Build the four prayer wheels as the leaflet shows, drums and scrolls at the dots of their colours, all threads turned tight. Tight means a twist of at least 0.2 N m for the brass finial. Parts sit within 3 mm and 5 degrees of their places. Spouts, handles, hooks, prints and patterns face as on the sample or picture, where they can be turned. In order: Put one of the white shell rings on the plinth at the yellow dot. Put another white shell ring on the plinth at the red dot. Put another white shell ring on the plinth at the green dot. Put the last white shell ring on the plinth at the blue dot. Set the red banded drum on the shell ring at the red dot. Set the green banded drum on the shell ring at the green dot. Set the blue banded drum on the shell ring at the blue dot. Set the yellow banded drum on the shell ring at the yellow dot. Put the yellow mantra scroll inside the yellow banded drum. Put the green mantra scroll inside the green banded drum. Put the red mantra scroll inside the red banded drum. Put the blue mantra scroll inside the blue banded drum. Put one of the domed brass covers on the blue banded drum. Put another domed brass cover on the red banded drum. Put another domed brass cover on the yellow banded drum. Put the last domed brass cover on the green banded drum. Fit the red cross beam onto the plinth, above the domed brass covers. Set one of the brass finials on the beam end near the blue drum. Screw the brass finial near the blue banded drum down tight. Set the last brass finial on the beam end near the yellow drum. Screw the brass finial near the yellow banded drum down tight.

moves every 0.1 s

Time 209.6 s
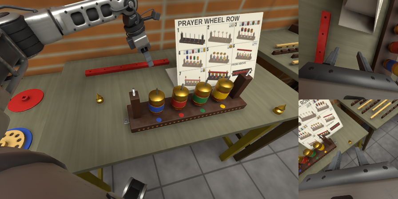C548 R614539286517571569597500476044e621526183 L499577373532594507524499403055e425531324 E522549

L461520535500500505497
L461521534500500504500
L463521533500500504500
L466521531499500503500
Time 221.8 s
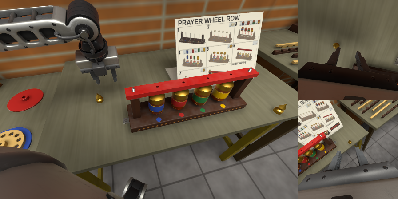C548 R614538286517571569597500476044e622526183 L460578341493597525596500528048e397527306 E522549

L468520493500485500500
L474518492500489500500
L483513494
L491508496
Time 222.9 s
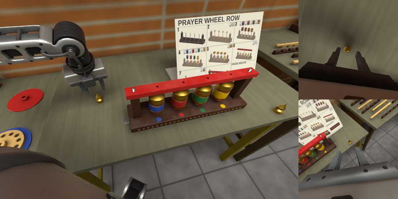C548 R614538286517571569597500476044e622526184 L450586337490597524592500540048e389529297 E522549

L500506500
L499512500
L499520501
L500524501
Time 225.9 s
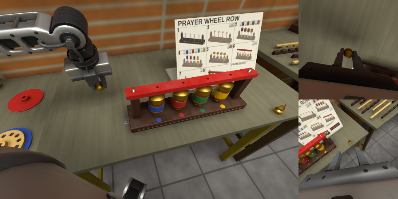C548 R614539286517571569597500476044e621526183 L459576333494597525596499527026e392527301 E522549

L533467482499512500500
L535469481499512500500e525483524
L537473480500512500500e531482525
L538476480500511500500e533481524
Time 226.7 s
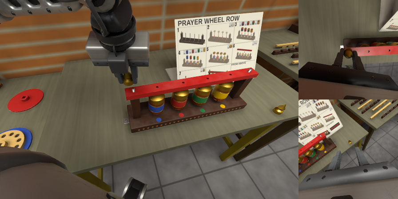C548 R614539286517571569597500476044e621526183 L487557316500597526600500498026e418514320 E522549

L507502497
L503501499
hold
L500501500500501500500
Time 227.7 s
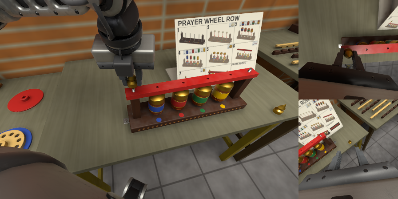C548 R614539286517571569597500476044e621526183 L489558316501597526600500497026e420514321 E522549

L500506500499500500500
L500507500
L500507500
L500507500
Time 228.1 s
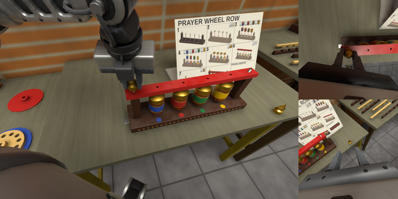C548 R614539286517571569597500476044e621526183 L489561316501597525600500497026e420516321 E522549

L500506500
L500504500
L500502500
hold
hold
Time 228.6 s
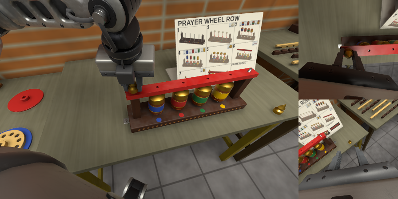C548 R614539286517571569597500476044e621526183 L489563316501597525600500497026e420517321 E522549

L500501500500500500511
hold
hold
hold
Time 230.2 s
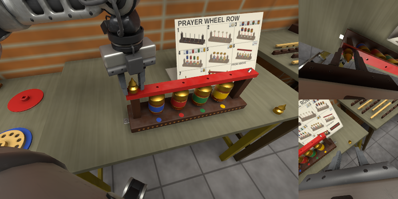C548 R614539286517571569597500476044e621526183 L489564315500600500587500549037e418519321 E522549

L500500500500461500500
L500500500500461500500
L500499500500465500500
L500500500500474500500
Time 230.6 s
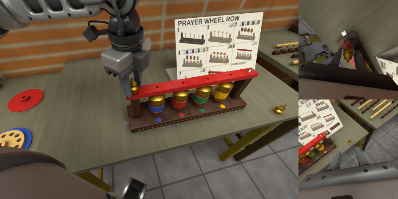C548 R614539286517571569597500476044e621526183 L489564315500600500550500587037e418518320 E522549

L500500500500488500492
L500500500500505500500
L500500500500524500494e501499500
L500500500500541500500
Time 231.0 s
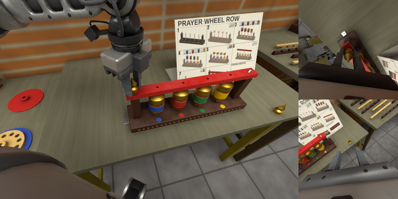C548 R614539286517571569597500476044e621526183 L489564315500600500565500576028e418518320 E522549

L500500500500551500500
L500500500500555500500
L500500500500556500495
L500500500500555500500e499501500
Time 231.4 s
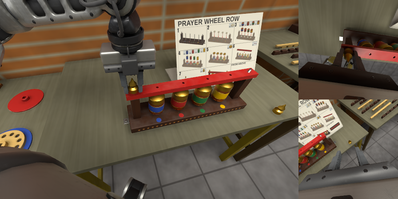C548 R614539286517571569597500476044e621526183 L489564315500600500600500504028e418520321 E522549

L500500500500555500500
L500500500500555500500
L500500500500555500500
L500500500500555500500
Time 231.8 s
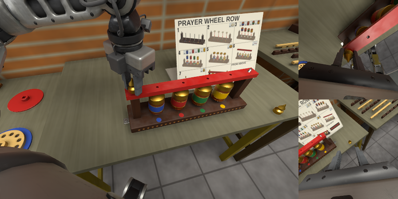C548 R614539286517571569597500476044e621526183 L489564315500600500570500429028e418522321 E522549

L500500500500555500500
L500500500500555500500
L500500500500555500500e499500500
L500500500500555500500
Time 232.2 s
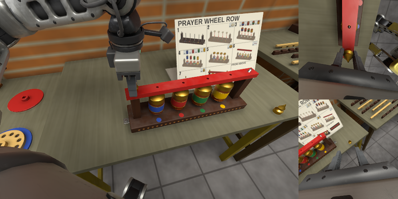C548 R614539286517571569597500476044e621526183 L489564315500600500495500400028e419523321 E522549

L500500500500555500500
L500500500500555500500
L500500501500555500500
L500499501500555500500
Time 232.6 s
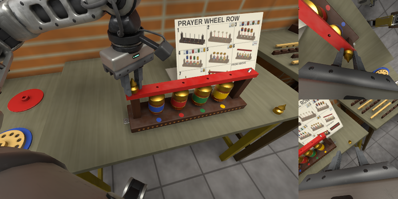C548 R614539286517571569597500476044e621526183 L489564315500600500422500437028e419525322 E522549

L500499501500555500500
L500499501500555500500e499500500
L500499501500555500500
L500499501500555500500
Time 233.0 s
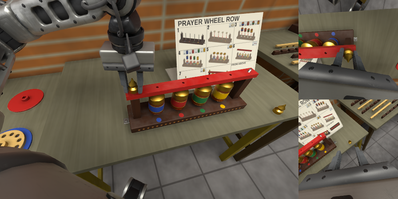C548 R614539286517571569597500476044e621526183 L489564315500600500401500515028e420527322 E522549

L500499501500555500500e499498500
Re500500500 L500499501500555500500e498493499
L500499501500555500500
L500499501500555500500
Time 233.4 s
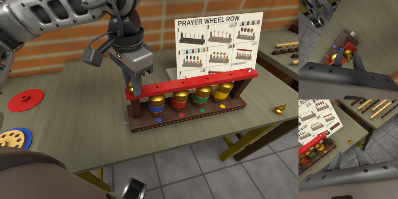C548 R614539286517571569597500476044e621526183 L489564315500600500445500583028e419526322 E522549

L500499501500547500500
L500499501500532500500
L500499501500517500500
L500499500500507500500
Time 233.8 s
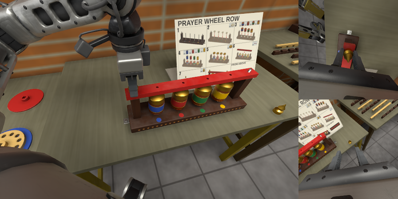C548 R614539286517571569597500476044e621526183 L489565315500600500484500599028e420528322 E522549

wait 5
L500498500
hold
hold
L500498500500492500510
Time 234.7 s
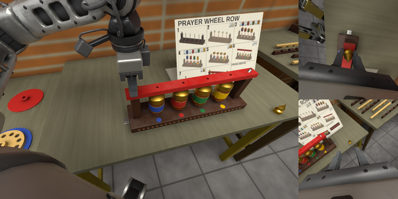C548 R614539286517571569597500476044e621526183 L489564315500600500483500599028e420528322 E522549

L500498500500482500509e497494499
L500498500500466500500
L500500500500452500500
L500501500500447500500
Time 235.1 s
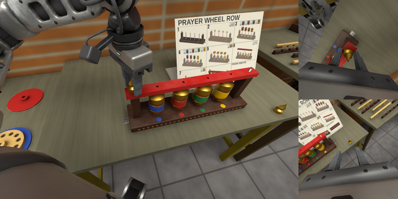C548 R617537289516571569597500477044e625525186 L491562316500600500432500573037e422523323 E522549

L500501500500446500500
L500500500500445500500
L500500500500445500500e498493499
L500500500500445499500
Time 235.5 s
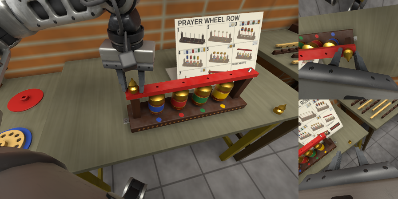C548 R614538286517571569597500476044e621526183 L489564315500600500400500500037e419524322 E522549

L500500500500445499500
L500500500500445500500
L500499500500445500500
L500500500500445500500e500494499
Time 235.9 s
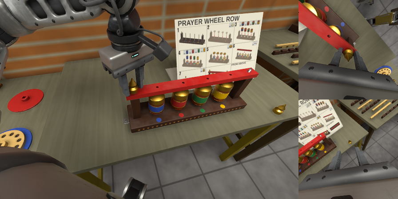C548 R614539286517571569597500476044e621526183 L489564315500600500433500426037e419523321 E522549

L500500500500445500500
L500500500500445500500
L500500500500445500500
L500500500500445500500e499494499
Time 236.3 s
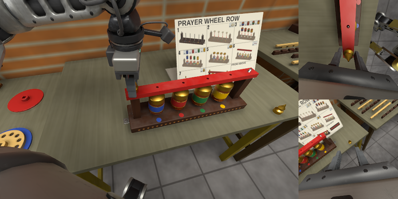C548 R614539286517571569597500476044e621526183 L489564315500600500510500401037e418521321 E522549

L500500500500445500500
L500500500500445500500
L500500500500445500500
L500500500500445500500e498493498
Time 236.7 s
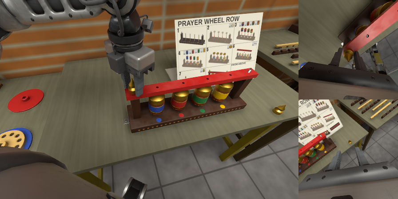C548 R614539286517571569597500476044e621526183 L489564315500600500580500441037e418519321 E522549

L500500500500445500500
L500499500500445500500
L500500500500445500500
L500500500500445500500
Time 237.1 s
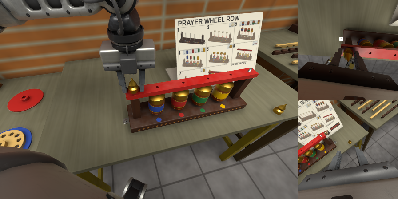C548 R614539286517571569597500476044e621526183 L489564315500600500598500520037e418516320 E522549

L500500500500445500500
L500500500500445500500e499492498
L500500500500447500500
L500500500500460500500
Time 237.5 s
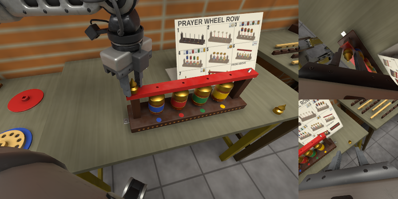C548 R614539286517571569597500476044e621526183 L489564315500600500555500584037e417514319 E522549

L500500500500477500492
L500500500500496500500
L500500500500513500494
L500500500500533500500
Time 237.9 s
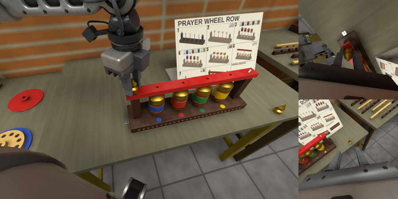C548 R614539286517571569597500476044e621526183 L489564315500600500558500582028e417514319 E522549

L500500500500548500500
L500500500500554500500
L500500500500555500500e502503501
L500500500500555500500
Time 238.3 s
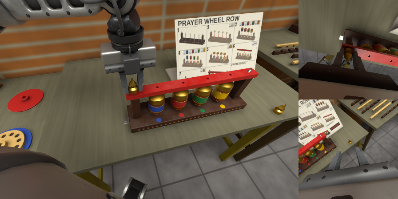C548 R614539286517571569597500476044e621526183 L489564315500600500599500514028e418516320 E522549

L500500500500555500500
L500500500500555500500
L500500500500555500500e500503501
L500500500500555500500
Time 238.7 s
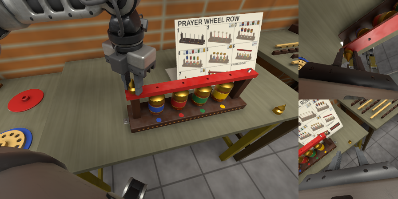C548 R614539286517571569597500476044e621526183 L489564315500600500577500437028e418518320 E522549

L500500500500555500500
L500500500500555500500
L500500500500555500500e499501500
L500500500500555500500
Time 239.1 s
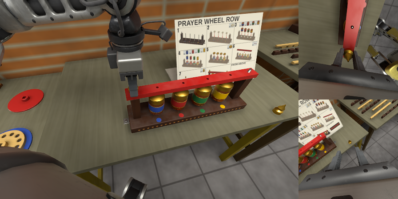C548 R614539286517571569597500476044e621526183 L489564315500600500505500400028e418520321 E522549

L499500500500555500500
L499499500500555500500
L500499500500555500500
L500499501500555500500
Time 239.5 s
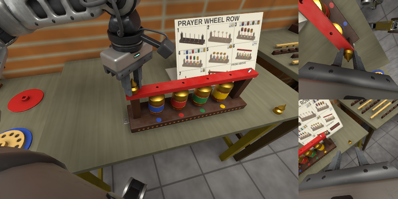C548 R614539286517571569597500476044e621526183 L489564315500600500429500429028e419522321 E522549

L500499501500555500500e499501500
L500499501500555500500
L500499501500555500500
L500499501500555500500
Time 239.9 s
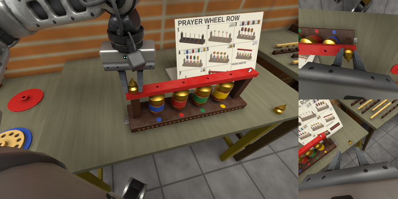C548 R614538286517571569597500476044e622526183 L489564315500600500400500505028e419523322 E522549

L500499501500555500500
L500499501500555500500
L500499501500555500500e500500500
L500499501500555500500
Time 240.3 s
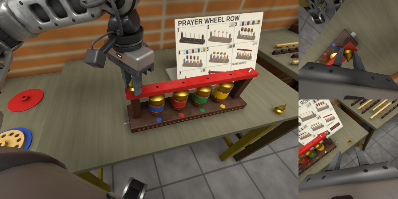C548 R614539286517571569597500476044e622526183 L489564315500600500436500577028e419525322 E522549

L500499501500553500500
L500499501500540500500
L500499501500524500500
L500499500500511500500
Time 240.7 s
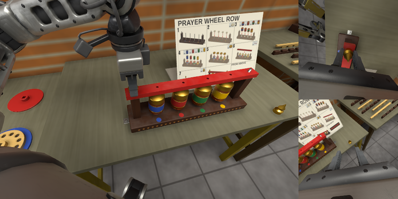C548 R614539286517571569597500476044e621526183 L489564315500600500483500599028e419527322 E522549

L500499500500504500500
hold
hold
L500499500500492500510
